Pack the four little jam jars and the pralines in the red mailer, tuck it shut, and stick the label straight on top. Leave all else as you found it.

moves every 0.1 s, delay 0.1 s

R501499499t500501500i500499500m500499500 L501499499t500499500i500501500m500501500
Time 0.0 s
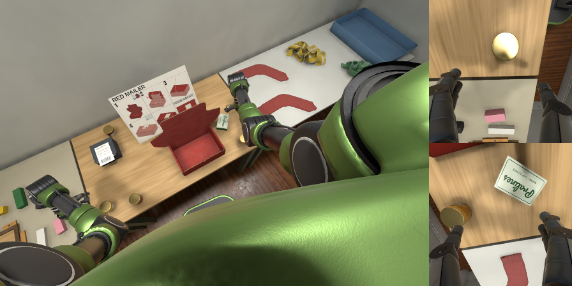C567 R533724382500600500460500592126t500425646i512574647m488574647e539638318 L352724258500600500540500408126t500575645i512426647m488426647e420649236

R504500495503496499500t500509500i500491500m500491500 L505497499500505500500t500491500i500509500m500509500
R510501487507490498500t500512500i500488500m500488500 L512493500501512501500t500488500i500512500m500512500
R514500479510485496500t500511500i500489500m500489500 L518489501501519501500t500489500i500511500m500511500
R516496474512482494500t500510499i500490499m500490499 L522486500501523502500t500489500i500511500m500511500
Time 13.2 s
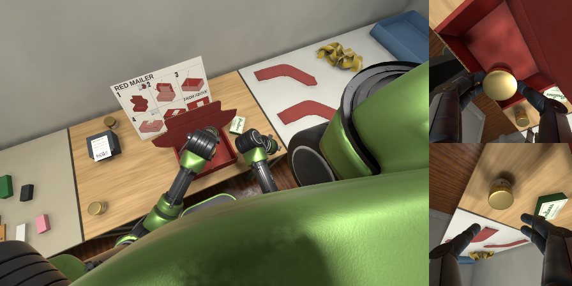C567 R558692331521585548408500539069t500457646i512542647m488542647e560644230 L495684319500600500526500597048t500533645i512468646m488468646e448653230

hold
L500500499500500500500
hold
hold
hold
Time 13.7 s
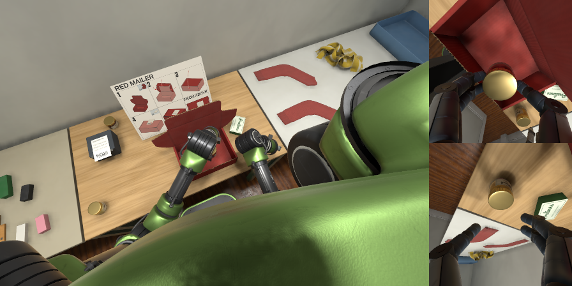C567 R558692332521585548408500539069t500457646i512542647m488542647e560644231 L495684319500600500527500596048t500533645i512468646m488468646e449653231

R498513500 L499518499
R497527501 L498537498
R497536501 L497551498
R498536500 L498550498
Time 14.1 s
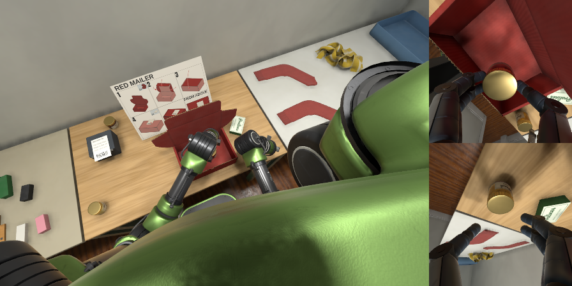C567 R557697332521585548408500540069t500457646i512542647m488542647e560644231 L495691319500600500527500596048t500533645i512468646m488468646e448653230

R499530499 L499542499
R499524499 L499533499
R500517499 L500524499
R499512499 L499517499
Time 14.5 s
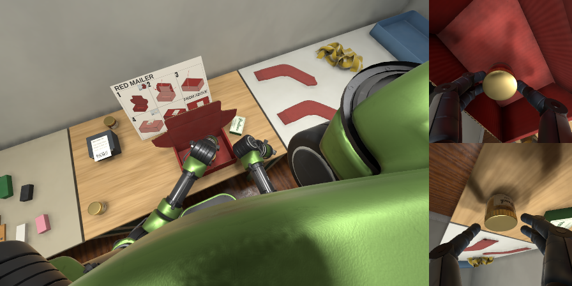C567 R557707332521585548408500540069t500457646i512542647m488542647e560645232 L495705319500600500527500596048t500533645i512468646m488468646e447653228

R500507499 L500510498
hold
hold
Rt500504500i500496500m500496500 Lt500488498i500511498m500510498
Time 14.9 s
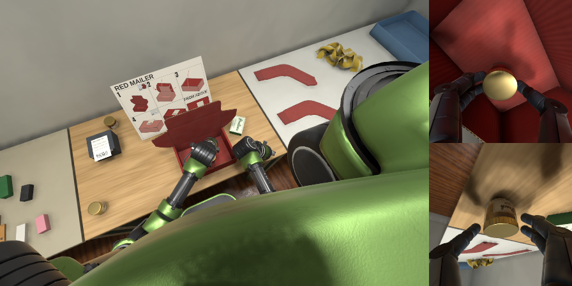C567 R557709332521585548408500539069t500457646i512542647m488542647e559645233 L495708319500600500527500596048t500533645i512468646m488469646e447653228

Rt500505500i500495500m500495500 Lt500496500i500504500m500503500
Rt500505500 Lt500501500i500499500m500499500
Rt500505500i500495500m500495500 Lt500502500i500498500m500498500
Rt500505500i500495500m500495500 Lt500503500i500496500m500496500
Rt500505500i500495500m500495500
Rt500505500i500495500m500495500
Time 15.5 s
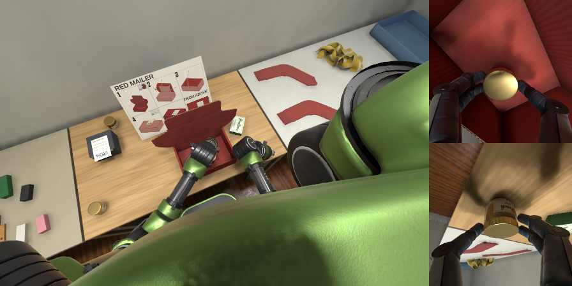C567 R557709332521585548408500539056t500463646i512536647m488536647e559645233 L495708319500600500527500596053t500536645i512466646m488467646e447653227

Rt500505500i500499500m500495500
Rt500500499m500495500 Li500499500m500499500
Rt500503499i500497499m500498499 Lm500499500
Rt500509498i500492499m500494499 Lt500501500
Rt500516496i500487497m500490497 Lm500499500
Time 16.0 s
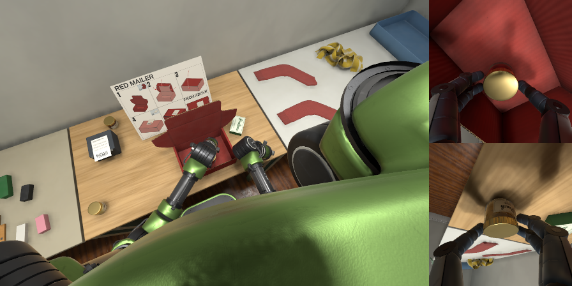C567 R557709332521585548408500539051t500465645i512535647m488532647e559645233 L495708319500600500527500596056t500537645i512464646m488464646e447653227

Rt500518495i500486497m500488497
Rt500517496m500487497
hold
hold
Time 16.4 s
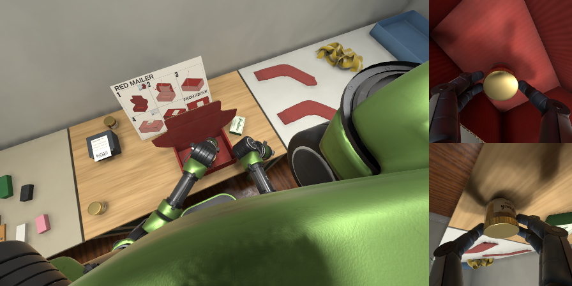C567 R557709332521585548408500539048t500468645i512534646m488531646e559645233 L495708319500600500527500596057t500538645i512464646m488464646e447653227

hold
hold
R499498499
L499499499
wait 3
R500481499 L500488499
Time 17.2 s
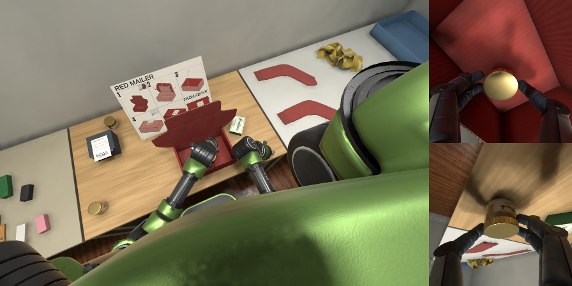C567 R557709332521585548408500539048t500468645i512534646m488531646e559645233 L495708319500600500527500596057t500538645i512464646m488464646e447653227

R498463499500499500500 L500475499
R492449498500496500500 L499456498
R484447498500491500500 L495444496501499500500t500504500i500495500m500496500
R474456497500484500500 L485441489503495500500t500506500i500494500m500494500
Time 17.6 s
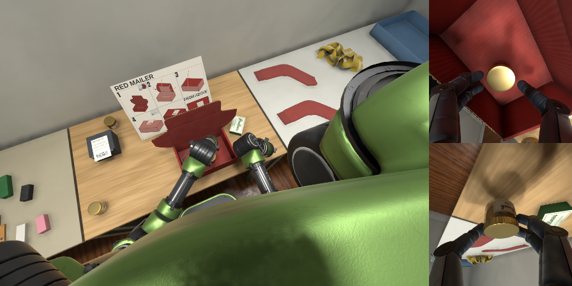C567 R556698332520585549407500537048t500468645i512534646m488531646e560645232 L495700319500600500527500596057t500538645i512464646m488464646e447653227

R467466497501479500500 L473446482506490499500
R462477496501476500500 L459461473508485498500
R460483496501475500500 L448475468511482497500
R459486495500475500500 L440490468512480496500
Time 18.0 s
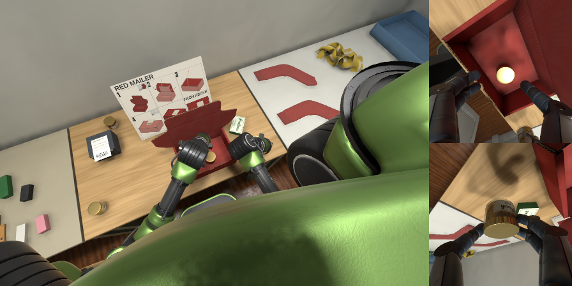C567 R545688331508585552401500516048t500468645i512534646m488531646e567643231 L486684313501600507516493598068t500543645i512458646m488458646e443653222

R460487494500474500500 L436499471512480495500
R461485492500474500500 L434506477512480494500
R463484490500474501500 L433510482511480493500
R464485490500474501500 L433514487511480493500
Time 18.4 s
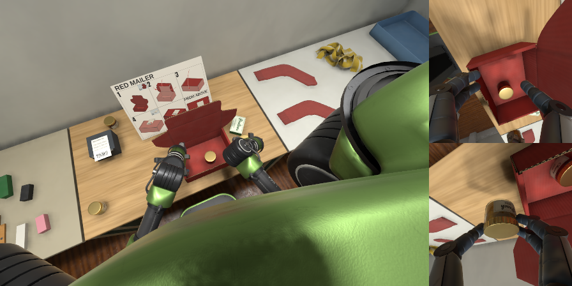C567 R532683330494585552401500487048t500468645i512534646m488531646e576642235 L466683305505598521493480598069t500544645i512458646m488458646e435649200

R463488492500474501500 L433516491510480492500
R462492495500474500500 L432516499509480492500
R461496498500475500500 L432515507508480491500
R461498500500475500500 L433512517507480491500
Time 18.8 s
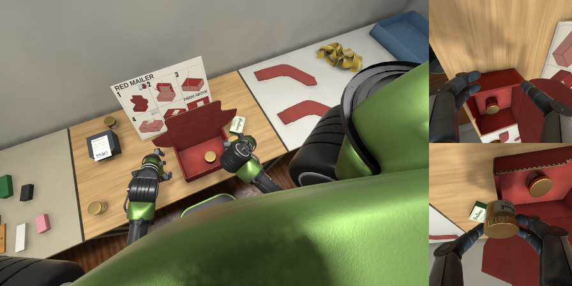C567 R519680327479585548409500459048t500468645i512534646m488531646e582641239 L444688303508594532470472591069t500544645i512458646m488458646e442644184

R461501502500475501500 L434510525506479490500
R461502503500474501500 L436507531505479490500
R461502503500474500500 L438505535504479490500
R461502503500474500500 L441503539502479490500
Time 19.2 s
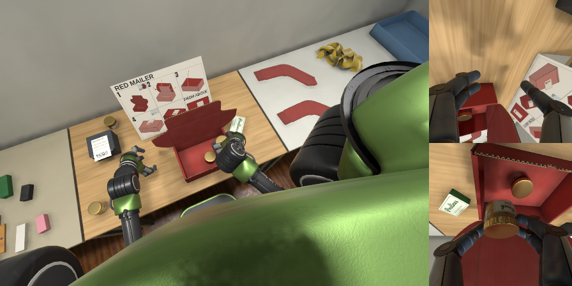C567 R506680327466585540424500436048t500468645i512534646m488531646e581642242 L424691311511591540447471580069t500544645i512458646m488458646e455646191

R462503503500474500500 L443502542501479490500
R463503503500475501500 L445500544500478490500
R463504504500475501500 L447499545499478491500
R465506503501476501500 L448497547498478491500
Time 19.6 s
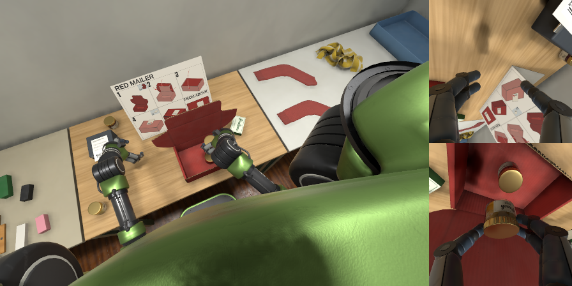C567 R494682328456585529445500417048t500468645i512534646m488531646e577645244 L405692324512589544427478564069t500544645i512458646m488458646e452652209

R468508503501479501500 L450497548497478492500
R478507502501485501500 L450496549496477492500
R488504501 L451496549496477493500
L451496549495477493500
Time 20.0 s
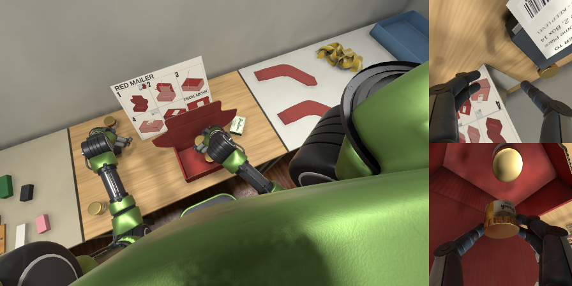C567 R484684329450585519465500406048t500468645i512534646m488531646e572647247 L389691340510589544411488545069t500544645i512458646m488458646e442653229

L452496549495477494500
R501499498500500500500 L452496549494478495500
L453497548494478496500
L458501542495482497500
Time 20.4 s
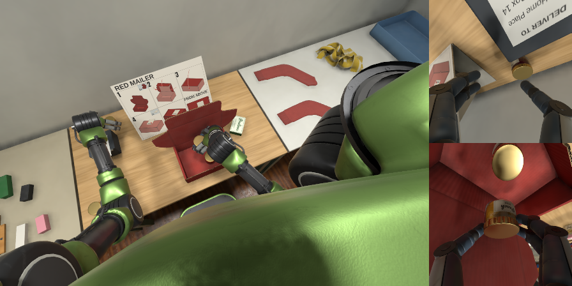C567 R484684329450585518466500406048t500468645i512534646m488531646e571647247 L373691356506591541402497522069t500544645i512458646m488458646e430648251

L466504534496486498500
L479504521498491499500
hold
hold
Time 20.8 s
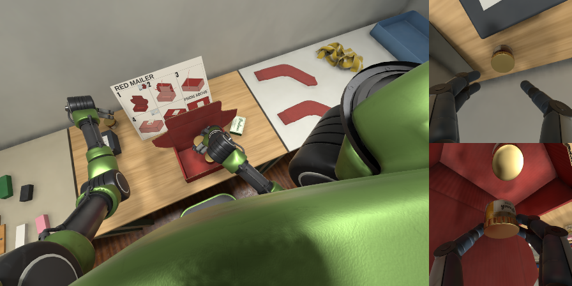C567 R484684328450585518466500406048t500468645i512534646m488531646e572647246 L362692366503593537400501506069t500544645i512458646m488458646e421638268

L500499500
hold
hold
R500499500
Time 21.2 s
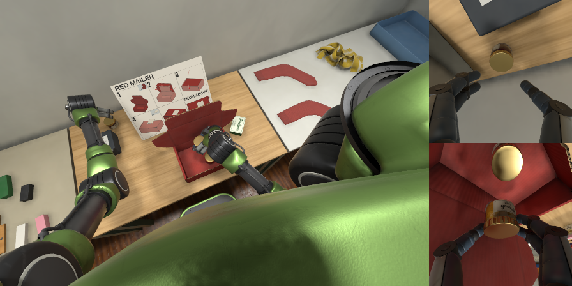C567 R484684328450585518466500406048t500468645i512534646m488531646e572647247 L362692367502593537400500505069t500544645i512458646m488458646e420637270

hold
R500502499 L501501499
R500519499 L501512499
R500538499 L501525499
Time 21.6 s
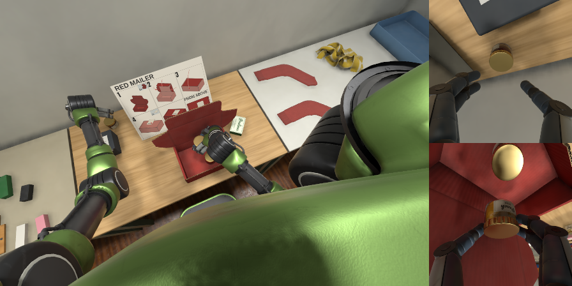C567 R484685329450585518466500406048t500468645i512534646m488531646e571647246 L362692367502593537400500505069t500544645i512458646m488458646e420637269

R501550499 L500534499
R501550499 L500534499
R501542499500500500500 L500529499
R501534498 L501523498
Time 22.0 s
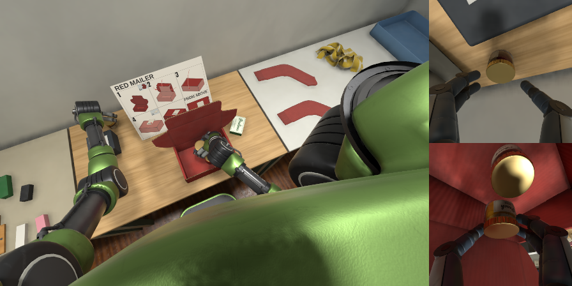C567 R484700329450585518466500406048t500468645i512534646m488531646e572647246 L362703367502593537400500505069t500544645i512458646m488458646e419636270

R501524498 L501516498
R501517498 L501511499
hold
hold
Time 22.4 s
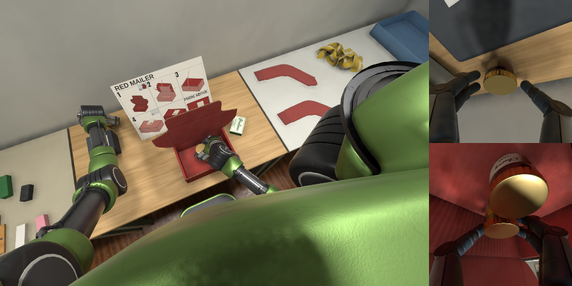C567 R484708328450585518466500406048t500468645i512534646m488531646e571647247 L362709367502593537400500505069t500544645i512458646m488458646e419635272

L500500499
R500500500t500512498i500489498m500490498 Lt500495500i500504500m500504500
Rt500504500i500496500m500497500 Li500505500m500505500
Rt500499500i500501500m500501500 Lt500495500i500505500
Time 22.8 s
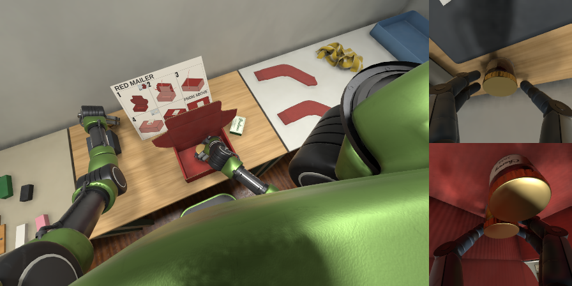C567 R484709328450585518466500406048t500467645i512534646m488531646e571647247 L362709367502593537400500505066t500542645i512459646m488459646e419635272

Rt500498500i500502500m500502500 L501499499t500495500i500505500m500505500
Rt500497500i500503500m500503500 Lt500495500i500505500m500505500
Ri500503500m500503500 Lt500495500i500505500m500505500
Lt500495500i500505500m500505500
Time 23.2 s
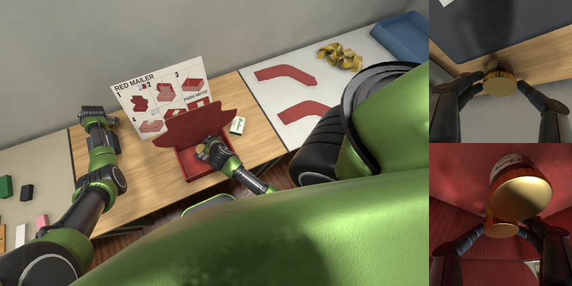C567 R484709329450585518466500406054t500465645i512536647m488534647e571647247 L362709367502593537400500505054t500536645i512465646m488465646e419635272

Rt500498500i500500499m500503500 Lt500501500i500505500m500505500
Ri500499500 Lt500499500i500501500m500501500
Lt500493499i500505499m500504499
Lt500485497i500508498m500508498
Lt500481496i500512498m500511498
Lt500483496m500512498
Lt500483496i500514498m500513498
Li500514497
hold
